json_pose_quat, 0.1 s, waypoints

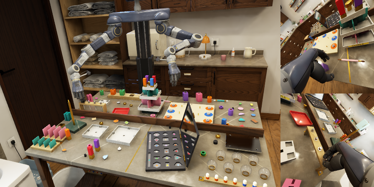R 653 -349 86, 3 2 -100, 87 50 4, 6, tips 15 35 125, 24 56 126, 6 56 126, -10 40 66, -22 39 59. L 464 299 132, 1 -2 -100, -94 -34 0, 51, tips 15 -14 124, 24 -80 125, 7 -80 125, -10 -40 66, -21 -39 59. Base. Camera 2018 389 752, -89 -20 -40, -18 98 -9
{"right": {"position": [0.653, -0.349, 0.086], "rotation": [0.010, 0.500, 0.866, 0.016], "gripper": 0.006, "thumb": [0.015, 0.035, 0.125], "index": [0.024, 0.056, 0.126], "middle": [0.006, 0.056, 0.126], "ring": [-0.010, 0.040, 0.066], "little": [-0.022, 0.039, 0.059]}, "left": {"position": [0.464, 0.299, 0.132], "rotation": [0.005, 0.818, -0.575, 0.009], "gripper": 0.051, "thumb": [0.015, -0.014, 0.124], "index": [0.024, -0.080, 0.125], "middle": [0.007, -0.080, 0.125], "ring": [-0.010, -0.040, 0.066], "little": [-0.021, -0.039, 0.059]}, "base": [0.000, 0.000, 0.000]}

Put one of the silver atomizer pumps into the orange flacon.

{"right": {"position": [0.651, -0.347, 0.135], "rotation": [0.011, 0.503, 0.864, 0.016], "gripper": 0.000, "thumb": [0.015, 0.047, 0.121], "index": [0.023, 0.051, 0.124], "middle": [0.006, 0.055, 0.124], "ring": [-0.010, 0.040, 0.062], "little": [-0.021, 0.040, 0.057]}, "left": {"gripper": 0.052}}
